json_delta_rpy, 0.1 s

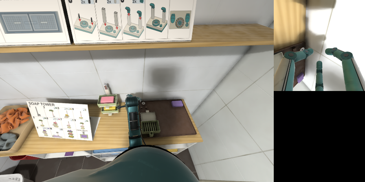R 550 172 969, 83 12 -54, 55 -15 82, 40, tips 0 -29 152, 24 14 152, -25 14 152. Base. Head 16 49. Camera 105 22 1603, 63 18 -75, 27 -96 0

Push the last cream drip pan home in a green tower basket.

{"arm": {"position": {"x": 2.1, "y": -7.2, "z": -5.1}, "rotation": {"roll": 3.2, "pitch": 2.9, "yaw": -4.2}}}
